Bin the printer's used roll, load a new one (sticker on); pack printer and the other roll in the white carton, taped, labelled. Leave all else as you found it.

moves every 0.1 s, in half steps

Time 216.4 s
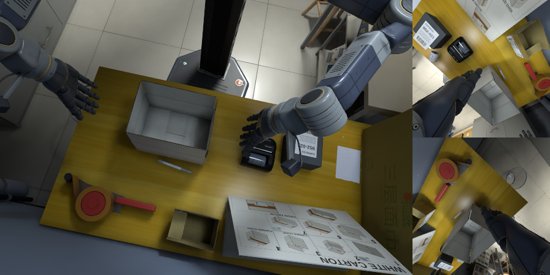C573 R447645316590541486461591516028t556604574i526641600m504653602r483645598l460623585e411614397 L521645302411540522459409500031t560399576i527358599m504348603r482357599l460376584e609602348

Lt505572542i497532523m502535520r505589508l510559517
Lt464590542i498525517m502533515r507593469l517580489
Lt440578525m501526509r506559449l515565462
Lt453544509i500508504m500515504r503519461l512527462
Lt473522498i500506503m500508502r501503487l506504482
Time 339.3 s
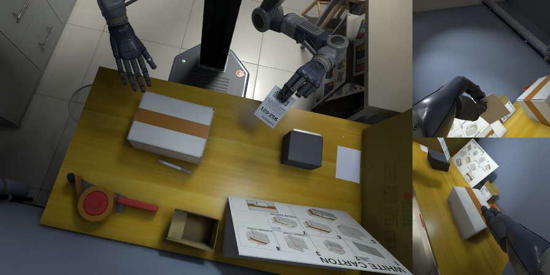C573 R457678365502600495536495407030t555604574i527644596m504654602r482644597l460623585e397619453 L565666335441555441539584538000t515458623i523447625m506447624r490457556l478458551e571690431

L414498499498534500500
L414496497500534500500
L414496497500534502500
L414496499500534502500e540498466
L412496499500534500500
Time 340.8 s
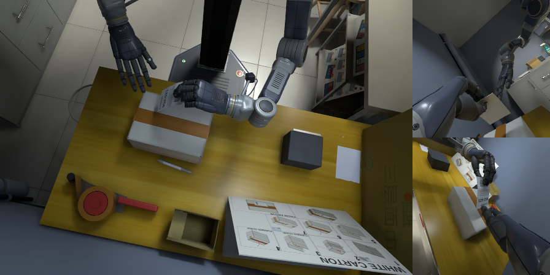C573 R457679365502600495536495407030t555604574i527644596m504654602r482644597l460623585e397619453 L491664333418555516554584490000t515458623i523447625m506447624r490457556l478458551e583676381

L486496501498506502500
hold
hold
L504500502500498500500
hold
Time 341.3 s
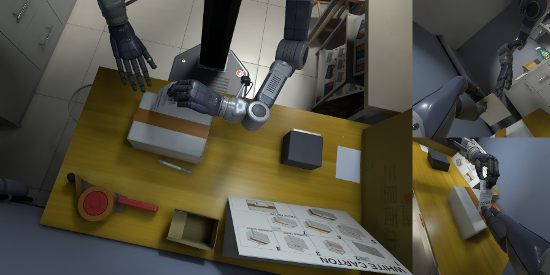C573 R457678365502600495536495407030t555604574i527644596m504654602r482644597l460623585e397619453 L487663333419555520553584487000t515458623i523447625m506447624r490457556l478458551e582674379

L498520500502502500500
L494554498504506500500
L498568496504506500500
L510558497
L520546497
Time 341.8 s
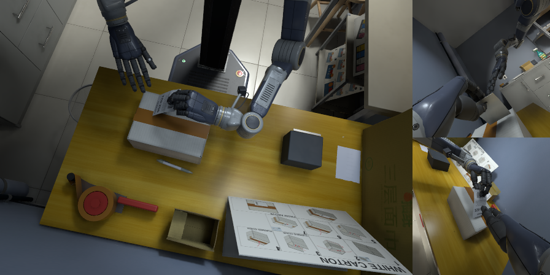C573 R456679365502600495536495407030t555604574i527644596m504654602r482644597l460623585e397619453 L487676333419554524553584487000t515458623i523447625m506447624r490457556l478458551e579675379

L528540496
L532536494
L532538494
L528536494
L522534497
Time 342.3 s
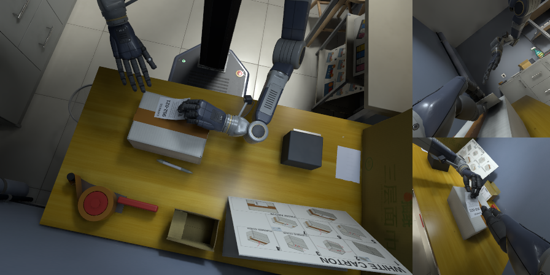C573 R457679365502600495536495407030t555604574i527644596m504654602r482644597l460623585e397619453 L494687331419554524553584487000t515458623i523447625m506447624r490457556l478458551e580675380

L516524499
hold
hold
hold
R534528494
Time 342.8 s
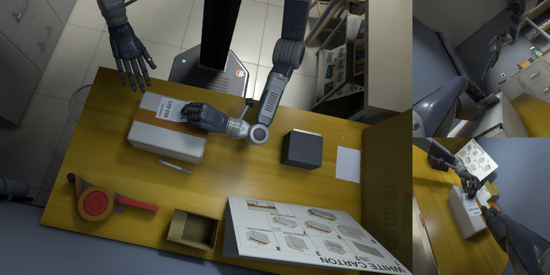C573 R456679365502600495536495407030t555604574i527644596m504654602r482644597l460623585e397619453 L496690331419554524553584487000t515458623i523447625m506447624r490457556l478458551e580675380

R563556486
R571564484 L504500500
R565562486
R552552491 Lt500488495i499508497m500505498r500499499
R534542494
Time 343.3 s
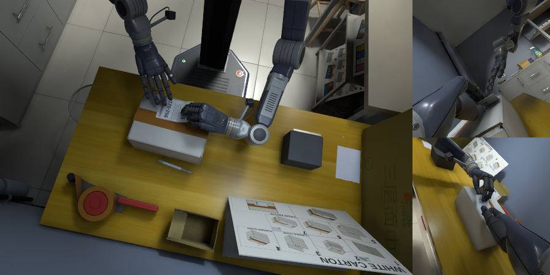C573 R472695361502600495536495407030t555604574i527644596m504654602r482644597l460623585e401638438 L496690330420554524553584487000t515458623i523447625m506447624r490457556l478458551e580675380

R516530497
R506520502
R502516502
R500516502 Lt500491497i498506498m500504499
R500510502m500498503 L502496502498502500500t500497499i499502499m500501499
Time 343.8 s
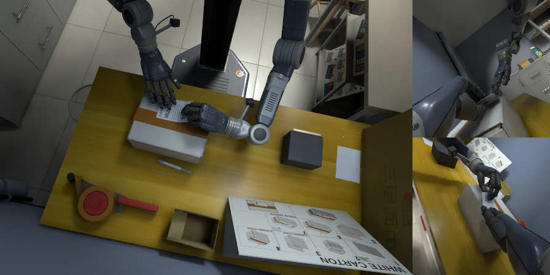C573 R474700361502600494536494407031t555604574i527644596m504656599r482645597l460623585e403644438 L496690330420554524553584487000t515458623i524447625m506447624r490457556l478458551e580675380

Ri500499501m500496504r500499501 L502494500t500501500i500499500m500499500
Ri500499502 L502494500t500502500i501498500m500497500
Rm501497504 L502494500t500503500i501497500m500496500
Rm501496505 L502494500t500504500i500495500m500495500
Ri501499501r500500501 Lt500507500i500493500m500494500r500502503l501502503
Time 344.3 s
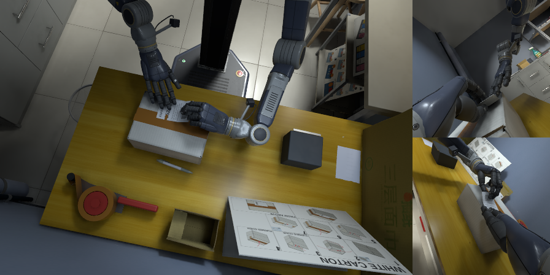C573 R474700361503600493536492407031t555604574i526645596m504656599r482644597l460623585e403644439 L496689330420555524553584486004t516462624i524444625m506443624r490457556l478458551e580675380

Ri501500500m500495506 Lt499508500r500504505l500501503
Rm500494507r500499502 Lt499508501m500497501r500501505l500501504
Ri500499501r500500501 Li499498501m500498501r500501503l500501502
Ri500499501m500493507 Lt499505501r500500502l501503504
Rm500493508 Lr500500502l501502503
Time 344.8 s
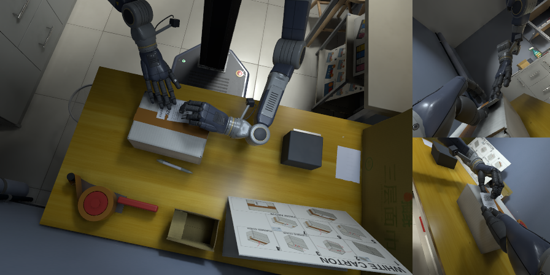C573 R474700361503600493536492407031t555604574i527645596m504655600r482645597l460623585e403644439 L496689330420554524553584486016t516468624i524437626m506438625r490459561l478460556e580675380

Ri500498502m500493508 Lt498505500r500500502l501501503
Rm500493508 L506500500r500500502
Ri500497503m500492509 L520498497r500500502e512494493
Rm500492509r500502498 L536498492t498505501r500500502l500499501e518494493
Rm499491509 L543498490r500500502
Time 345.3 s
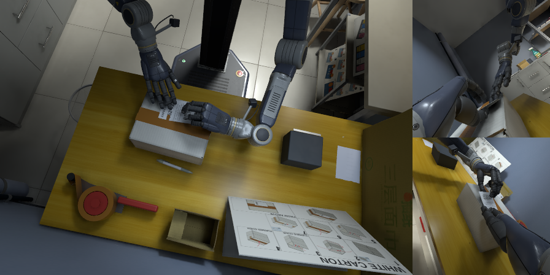C573 R475700361503600493537492407030t555604574i527643597m507655600r482645598l460623585e403644439 L499688330420555524553584486017t515469624i523437626m506438625r490459565l479461559e582674379

L547496489
Rm497491509 L561496485
Rm496491510 L571498482
Rm495491510 L545512489500502500500t500501501
R498508502 L516524499t501500501
